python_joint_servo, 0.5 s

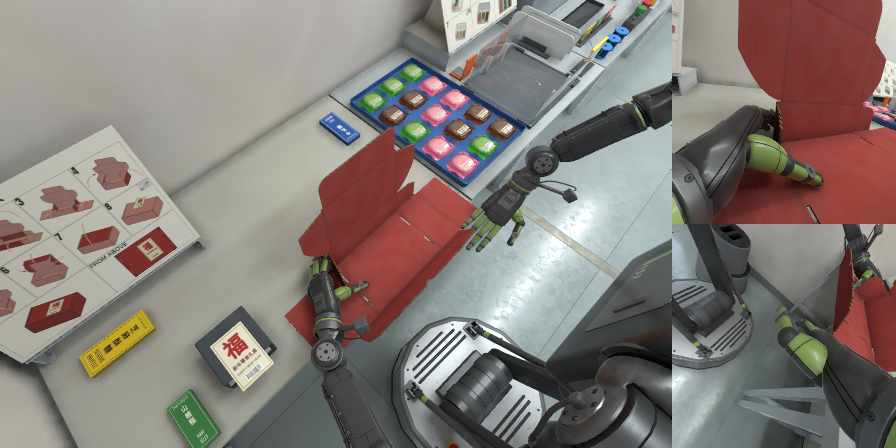R joints 76 58 -124 105 110 -28 -73, 320 -219 737, 1 -6 -100, -9 99 -6, 41, tips 74 92 59, 26 143 96, 4 153 102, -18 145 97, -43 128 78. L joints 0 40 -20 86 132 -25 -48, 475 205 794, 24 -80 -55, -93 -4 -35, 96, tips 41 10 122, 22 -106 124, 4 -107 125, -12 -107 122, -28 -105 102. Torso joints 435. Base. Camera 249 422 1597, 37 -31 -87, -64 -77 0
right.servo_j([1.327, 1.020, -2.170, 1.828, 1.927, -0.488, -1.282])
right.gripper.move(0.041)
right.move_thumb(0.074, 0.092, 0.059)
right.move_index(0.026, 0.143, 0.096)
right.move_middle(0.004, 0.153, 0.102)
right.move_ring(-0.018, 0.145, 0.097)
right.move_little(-0.043, 0.128, 0.078)
left.servo_j([0.006, 0.699, -0.355, 1.505, 2.298, -0.437, -0.837])
left.gripper.move(0.096)
left.move_thumb(0.041, 0.010, 0.122)
left.move_index(0.022, -0.106, 0.124)
left.move_middle(0.004, -0.107, 0.125)
left.move_ring(-0.012, -0.107, 0.122)
left.move_little(-0.028, -0.105, 0.102)
torso.move(0.435)
base.move(0.000, 0.000, 0.000)

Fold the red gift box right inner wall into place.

right.servo_j([1.330, 1.018, -2.171, 1.827, 1.925, -0.489, -1.269])
right.move_thumb(0.074, 0.093, 0.059)
right.move_index(0.026, 0.144, 0.096)
right.move_middle(0.004, 0.153, 0.101)
right.move_ring(-0.017, 0.145, 0.097)
right.move_little(-0.038, 0.130, 0.075)
left.servo_j([-0.004, 0.667, -0.334, 1.484, 2.284, -0.468, -0.910])
left.move_thumb(0.017, 0.019, 0.119)
left.move_index(0.024, -0.098, 0.126)
left.move_middle(0.004, -0.107, 0.126)
left.move_ring(-0.012, -0.106, 0.122)
left.move_little(-0.028, -0.104, 0.102)
